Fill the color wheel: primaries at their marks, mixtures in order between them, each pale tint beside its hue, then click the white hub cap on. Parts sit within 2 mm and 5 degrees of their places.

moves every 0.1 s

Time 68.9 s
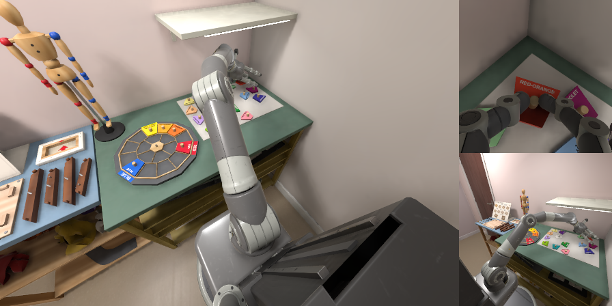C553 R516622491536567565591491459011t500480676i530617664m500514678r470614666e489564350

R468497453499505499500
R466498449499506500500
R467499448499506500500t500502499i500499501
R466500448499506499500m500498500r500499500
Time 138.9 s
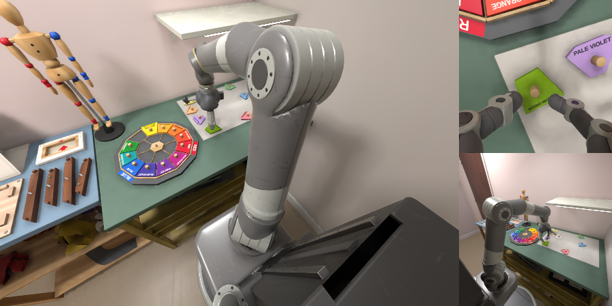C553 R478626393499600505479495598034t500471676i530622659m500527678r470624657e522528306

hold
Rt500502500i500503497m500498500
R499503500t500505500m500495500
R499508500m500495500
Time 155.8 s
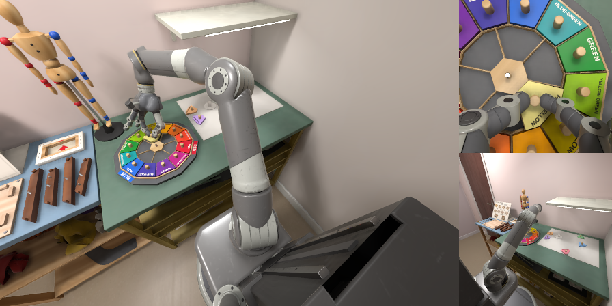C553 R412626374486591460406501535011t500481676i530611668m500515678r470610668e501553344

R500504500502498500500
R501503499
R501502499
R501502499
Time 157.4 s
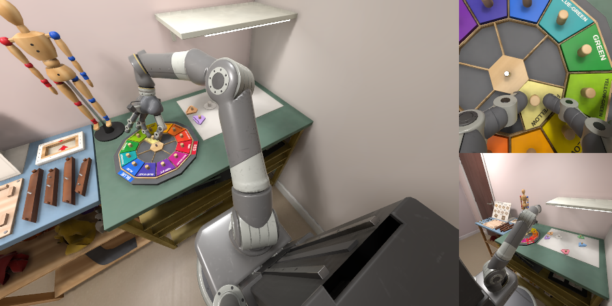C553 R412629374487591461406500533023t500476676i530612667m500522678r470612667e501553344

Rt500487500i500512491r500511491
Rt500495500i500510492r500510492
Rt500501500
Rt500503500i500503497r500504497
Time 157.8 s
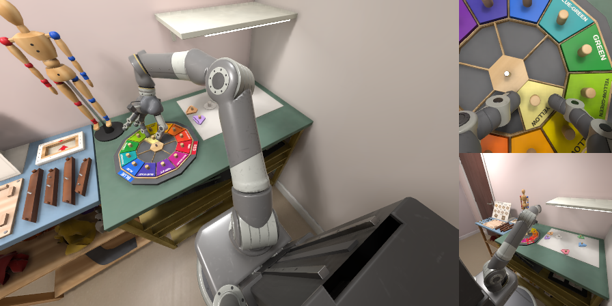C553 R412629374487591461406500533036t500469676i530623659m500527678r470623658e501553344

Ri500502498
Rm500501499r500501499
R500499500i500504496
R500498500
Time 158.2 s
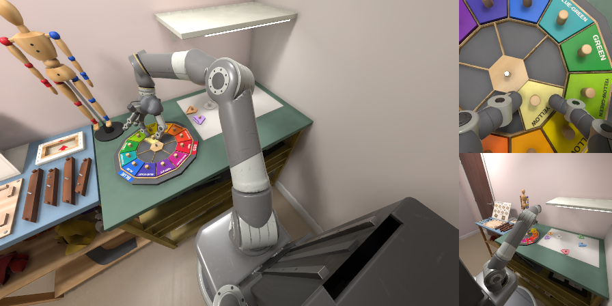C553 R412629374487591461406500533035t500470676i530622659m500528678r470624657e501553344

R500497500
R500497500m500499500
hold
hold
hold
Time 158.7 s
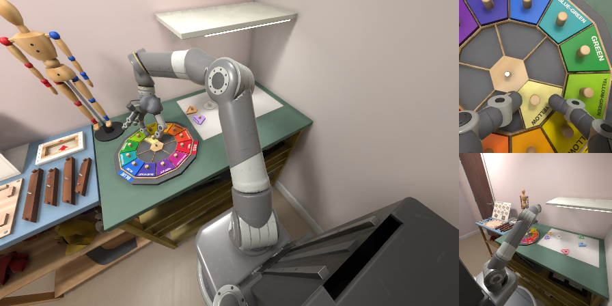C553 R412628374486591461406500533034t500470676i530622659m500527677r470624657e501553344

R500494500
R500487501
R503484504502502499500
R506484509504504498500
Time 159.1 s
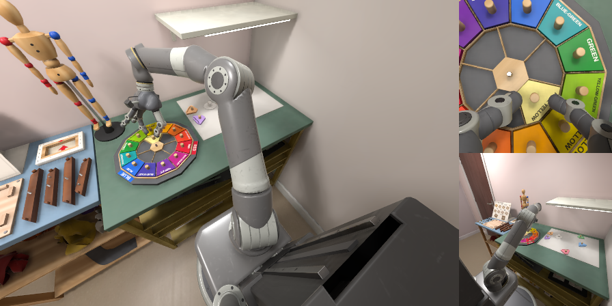C553 R412624375486591462406500534034t500470676i530622659m500527677r470624657e501551343

R511486516506507497500
R516491524508511496500e508491492
R521495532511515494500e508491492
R524498538513517492500
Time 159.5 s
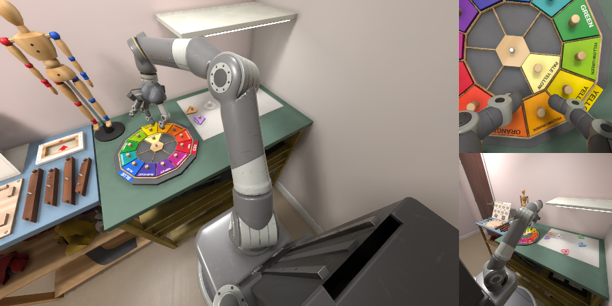C553 R419619386488596477413501550034t500470676i530622659m500527677r470624657e503548339

R526500542515519490500
R528501546515521488500
R529501548514521487500
R528502548513521486500
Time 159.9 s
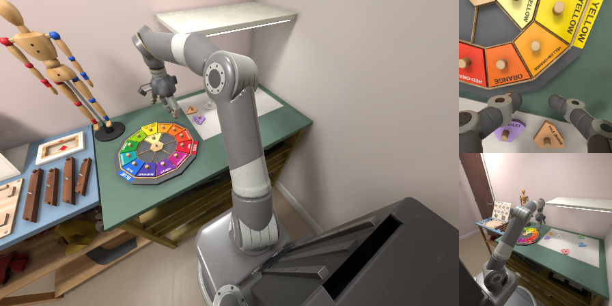C553 R432619406501600500433501574034t500470676i530622659m500527677r470624657e501546337

R526503546512520485500
R523503542510518486500
R519504534508515488500
R516505527506511489500
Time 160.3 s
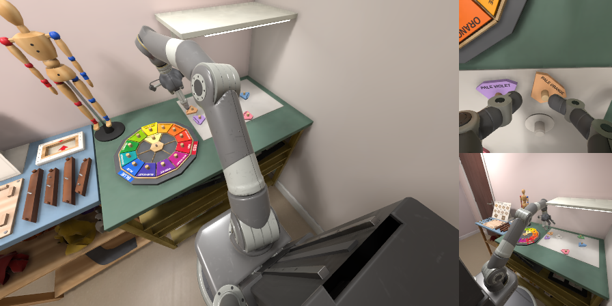C553 R443621425522597511456500590034t500470676i530622659m500527677r470624657e491554342

R510507519504508492500
R506510513502505495500
R504510507501503497500
R501509503
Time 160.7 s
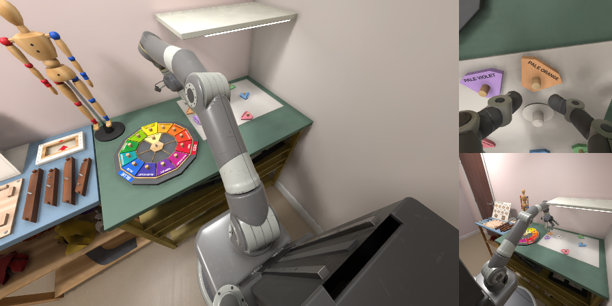C553 R446624431531594511465500594034t500470676i530622659m500527677r470624657e486560346

R501505500501500499500
R501502500
hold
hold
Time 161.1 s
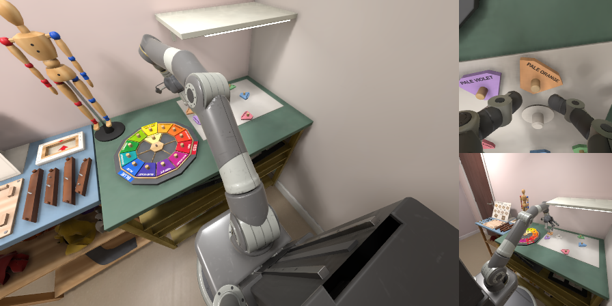C553 R446626432532594512465500594034t500470676i530622659m500527677r470624657e486560346

R500505500t500504500i500503497m500496500
R499509499
R499511500t500504500e504503504
R500510500t500504500i500503497m500497500
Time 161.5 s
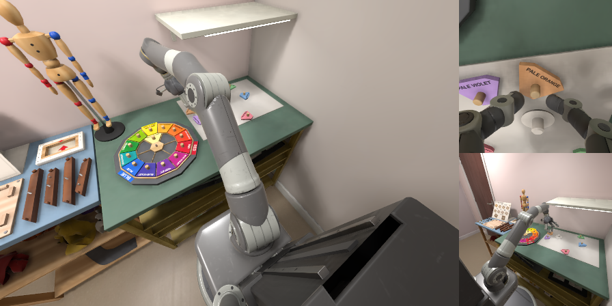C553 R446629431532594512465500594027t500473676i530621660m500524677r470624657e486561347

R501507500t500504501m500497501
R500504499t500504501m500497501
R500502500t500505500m500496500
R500501501t500506500m500495500
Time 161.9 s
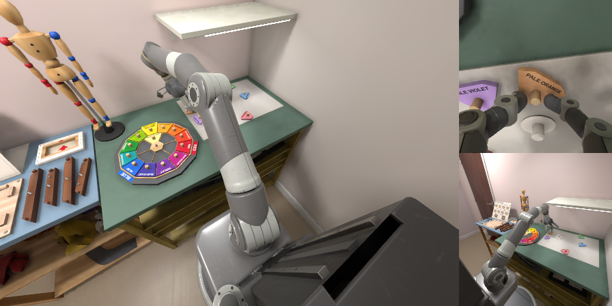C553 R446631431532594512465500594021t500477676i530621661m500521678r470624657e487561347

R500502500t500506500m500495500
Rt500502500m500495500
R500502500t500503498i500503497m500496498r500499501
Rt500503498i500500499m500495498r500494505
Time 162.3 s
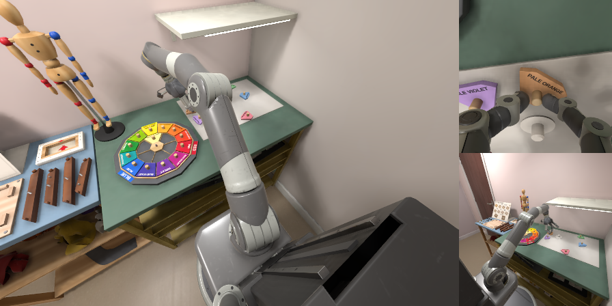C553 R446631431532594512465500594016t500480677i530621661m500519679r470624657e487561347

Ri500498501r500493506
Ri500498501r500492506
Rr500492506
R500500500i500502498r500492505
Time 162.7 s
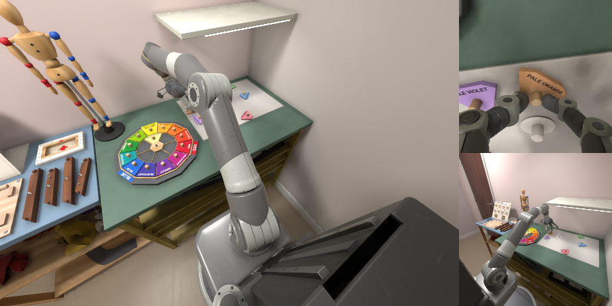C553 R446632432532594512465500594016t500479676i530613667m500518678r470616664e487561347

R500498500
hold
hold
R500501500
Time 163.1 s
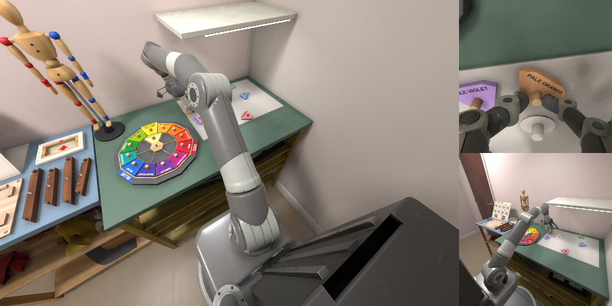C553 R446631431532594512465500594016t500479676i530611668m500518678r470610667e487561347

R500503500
hold
hold
R501495500
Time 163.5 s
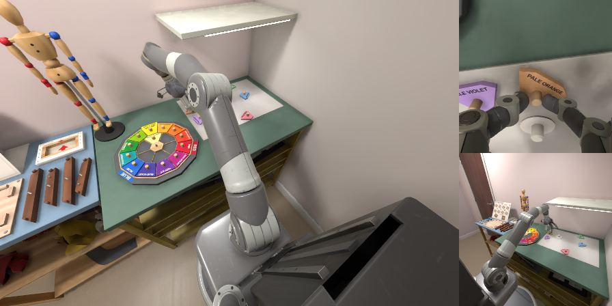C553 R446632431532594512465500594015t500479676i530611668m500518678r470610667e487561347

R500489499499501500500
R499483497500503500500
R497482493500506500500
R495484487500512500500
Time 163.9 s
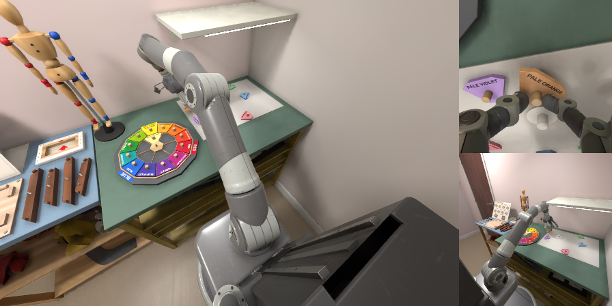C553 R445624429533594510472500596015t500479676i530611668m500518678r470610667e485561346

R493489483500517500500
R490493477500523500500
R489495472500527500500
R488497469499530500500
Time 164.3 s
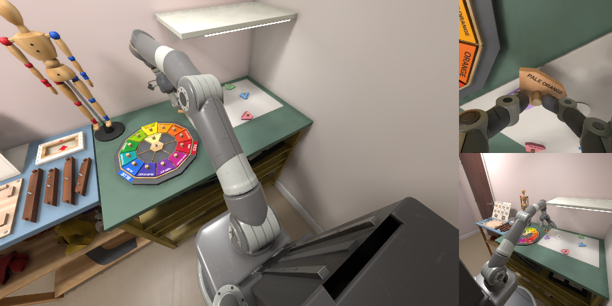C553 R442621420534594500503499600015t500479676i530611668m500518678r470610667e481561344

R487498466499533500500
R487499465499534500500
R487498465499534500500e504493496
R488498466500534500500e508489496
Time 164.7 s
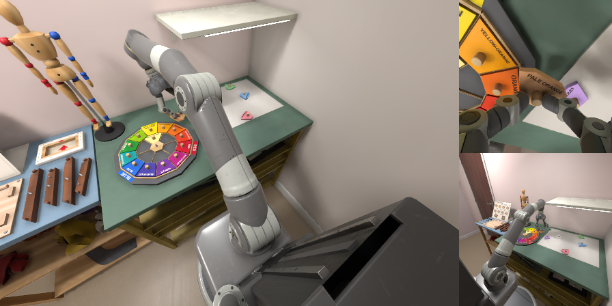C553 R435621402528594481558500582015t500479676i530611668m500518678r470610667e480559341

R488498466500534500500
R488497465499533500500
R488497465499533500500i500505496r500499501
R489498467500532500500
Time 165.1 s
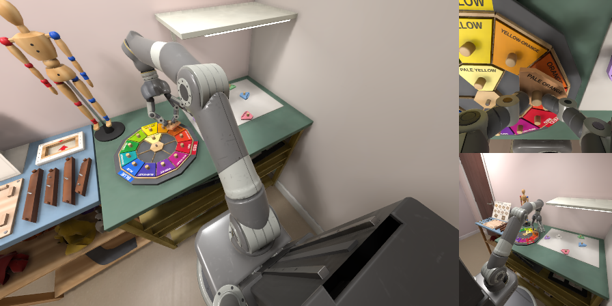C553 R429620386515594469591499543015t500479676i530611668m500518678r470610668e485551336

R490499470500529501500
R491501476499524501500
R493503481499518500500
R495507487500513500500
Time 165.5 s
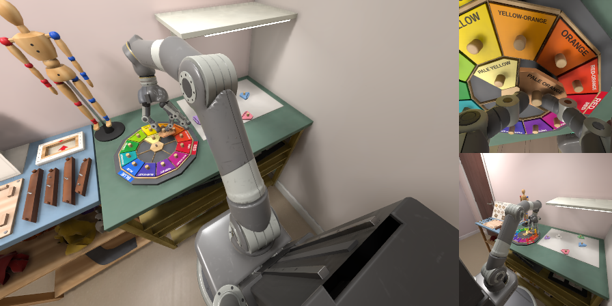C553 R425621376504594465599499510015t500479676i530611668m500518678r470609668e490544329

R497510491500509501500
R499512496
R500512498500502500500
R500507499
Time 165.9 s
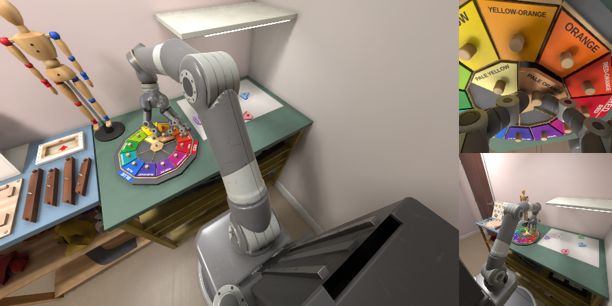C553 R425626374501594465600500503015t500479676i530611668m500518678r470609668e491543327

hold
hold
R501504501499500500500
R502508502498500501500i500506496m500496499r500501500
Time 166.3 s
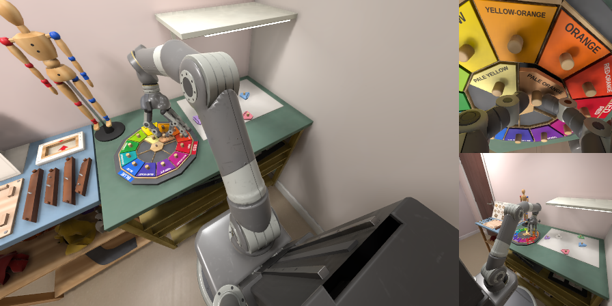C553 R425627374501593464600500503015t500479676i530611668m500518678r470609668e490543328

R501507501
R500503499499500500500
R499503499t500503499
R499504500m500498499
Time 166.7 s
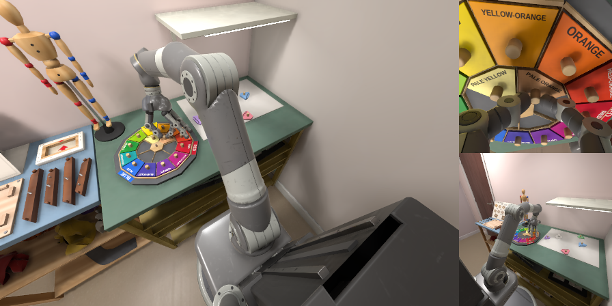C553 R425629374501593463600500503011t500482675i530614666m500516677r470610668e490544329

R500504500t500502500
R500504499m500497499
hold
R501503500
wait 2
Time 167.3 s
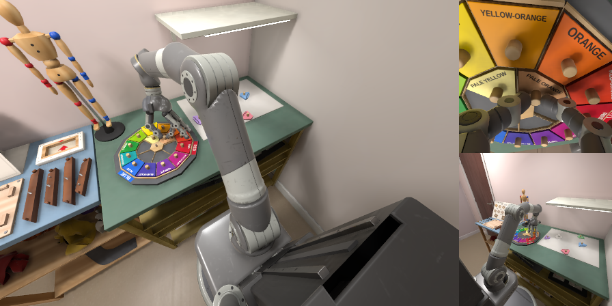C553 R425629374500593463600501503011t500482675i530614666m500516677r470610668e490544329

Rt500501500m500497499
Ri500501500m500499500
Rt500499500m500501500
Rt500497500m500502500
Rt500496500m500504500
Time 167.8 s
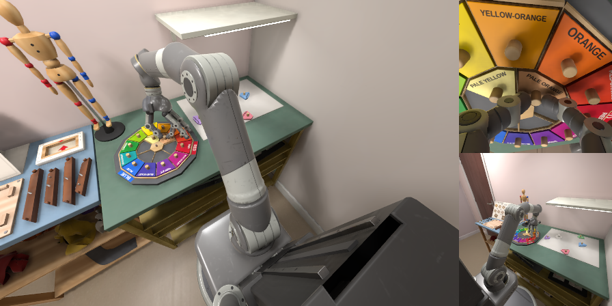C553 R425629374500593463600501503013t500482675i530615665m500518677r470610668e490544329

Rt500494501i500499501m500504500
Rt500487501i500505496m500509500r500507495
Rt500486502i500507494m500510501r500510492
Rt500485502i500508493m500510501r500511491
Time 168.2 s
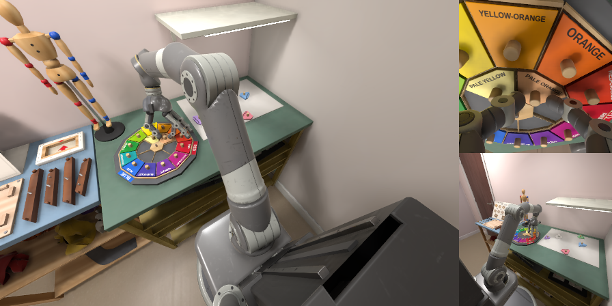C553 R425629374500593463600501503026t500475675i530618663m500524677r470615665e490544329

Rt500492501i500506495m500509501r500508493
Rt500493501i500504497r500506496
Rt500493501i500502498m500507501
Rm500506502
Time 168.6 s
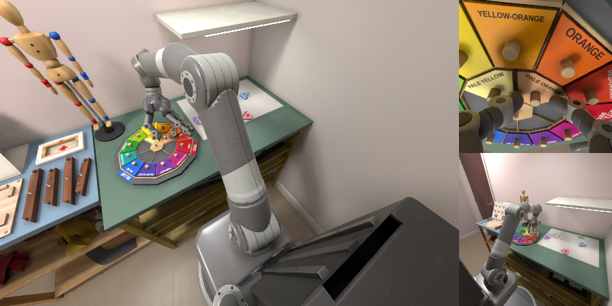C553 R425629374501593463600500503034t500472675i530623658m500529677r470624657e490544329

R499501500t500492502
R499500500i500504496
R499499499i500505496
R500499499m500502501r500501500
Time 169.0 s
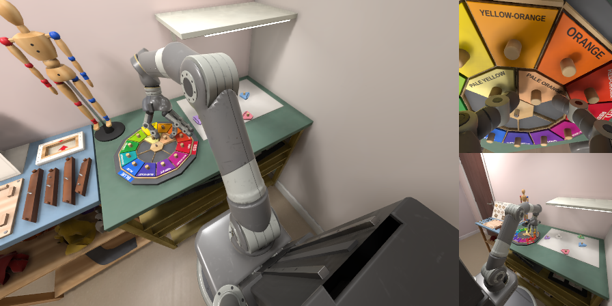C553 R425629374501593463600500503044t500466676i530623659m500533679r470624657e490544329

R500499500t500498501m500500501
Rt500503500i500501499m500496500
Rt500504499m500495499
Rt500505499m500495499
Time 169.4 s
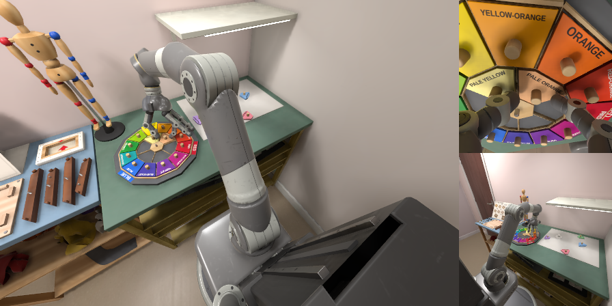C553 R425629374501593463600500503039t500467676i530625657m500530679r470624658e490544329

R500499500
R500493500
R501487500
R505483499501497500500
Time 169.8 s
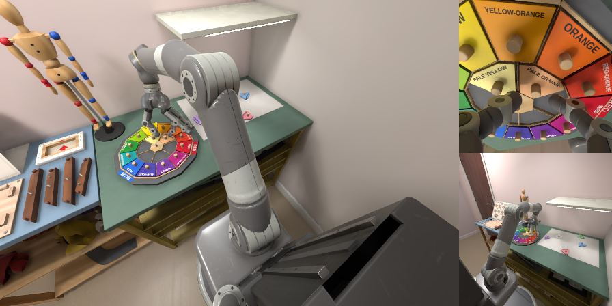C553 R426625374501593463600500504035t500470676i530625657m500528678r470624658e491543328

R511483498501493500500
R520486498501488500500
R530490498502483500500
R539493498503477500500e518487486
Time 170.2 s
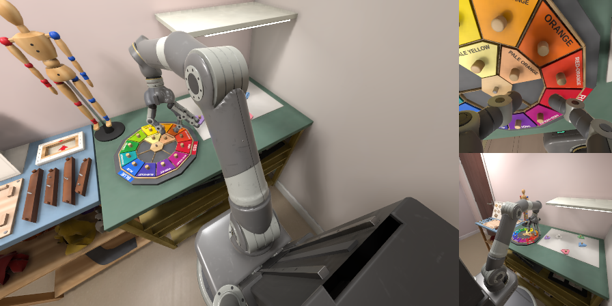C553 R436619374508594467597501526035t500470676i530625657m500528678r470624658e495539324

R545496498503472500500e521486483
R549499500503469500500
R551500501504467501500
R551500503504466502500
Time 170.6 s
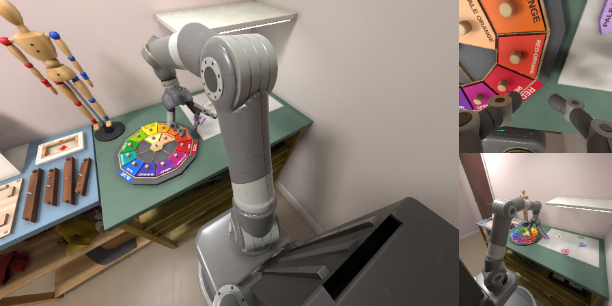C553 R459619374519596480573500568035t500470676i530625657m500528678r470624658e504532314

R550501505504466502500
R548501507503466502500
R546500509503466502500
R544500512502466503500
